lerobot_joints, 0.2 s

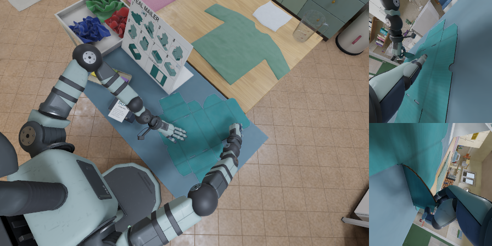R joints 100 9 16 57 -15 6 -96, 749 -154 903, 71 -27 -64, 35 94 0, 0, tips 14 30 91, 16 43 92, 5 36 62, -8 34 55. L joints 112 28 39 119 10 21 -66, 449 48 874, 5 -4 -100, -64 77 -6, 25, tips 47 -87 63, 23 -120 82, 4 -129 86, -15 -122 82. Torso joints 745. Base. Camera 310 -179 1814, 25 23 -94, 79 -61 6
{"right_j1.pos": 100.5, "right_j2.pos": 9.0, "right_j3.pos": 16.1, "right_j4.pos": 56.6, "right_j5.pos": -14.7, "right_j6.pos": 5.9, "right_j7.pos": -95.9, "right_grip.pos": 0, "right_thumb_x.pos": 14.3, "right_thumb_y.pos": 29.9, "right_thumb_z.pos": 90.7, "right_index_x.pos": 16.0, "right_index_y.pos": 42.6, "right_index_z.pos": 91.6, "right_middle_x.pos": 4.9, "right_middle_y.pos": 36.4, "right_middle_z.pos": 61.8, "right_ring_x.pos": -8.3, "right_ring_y.pos": 33.7, "right_ring_z.pos": 54.7, "left_j1.pos": 111.7, "left_j2.pos": 27.9, "left_j3.pos": 39.5, "left_j4.pos": 118.7, "left_j5.pos": 10.3, "left_j6.pos": 20.8, "left_j7.pos": -65.6, "left_grip.pos": 31, "left_thumb_x.pos": 46.8, "left_thumb_y.pos": -87.3, "left_thumb_z.pos": 62.6, "left_index_x.pos": 22.7, "left_index_y.pos": -120.4, "left_index_z.pos": 81.6, "left_middle_x.pos": 3.8, "left_middle_y.pos": -128.7, "left_middle_z.pos": 85.6, "left_ring_x.pos": -15.1, "left_ring_y.pos": -121.6, "left_ring_z.pos": 81.8, "t1.pos": 745.2, "forward.pos": 0.0, "left.pos": 0.0, "turn_left.pos": 0.0}

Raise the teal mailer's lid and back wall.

{"right_j1.pos": 100.3, "right_j2.pos": 9.0, "right_j3.pos": 16.1, "right_j4.pos": 56.4, "right_j5.pos": -14.6, "right_j6.pos": 5.9, "right_j7.pos": -95.9, "right_grip.pos": 0, "right_thumb_x.pos": 17.0, "right_thumb_y.pos": 46.1, "right_thumb_z.pos": 80.5, "right_index_x.pos": 19.8, "right_index_y.pos": 26.5, "right_index_z.pos": 79.2, "right_middle_x.pos": 4.9, "right_middle_y.pos": 36.4, "right_middle_z.pos": 59.2, "right_ring_x.pos": -8.3, "right_ring_y.pos": 33.7, "right_ring_z.pos": 51.7, "left_j1.pos": 107.0, "left_j2.pos": 29.0, "left_j3.pos": 38.7, "left_j4.pos": 118.7, "left_j5.pos": 7.5, "left_j6.pos": 23.7, "left_j7.pos": -70.4, "left_grip.pos": 30, "left_thumb_x.pos": 46.9, "left_thumb_y.pos": -87.4, "left_thumb_z.pos": 62.7, "left_index_x.pos": 22.0, "left_index_y.pos": -120.2, "left_index_z.pos": 81.7, "left_middle_x.pos": 3.9, "left_middle_y.pos": -128.7, "left_middle_z.pos": 85.5, "left_ring_x.pos": -15.2, "left_ring_y.pos": -121.6, "left_ring_z.pos": 81.7, "t1.pos": 746.3, "forward.pos": 0.0, "left.pos": 0.1, "turn_left.pos": 0.0}
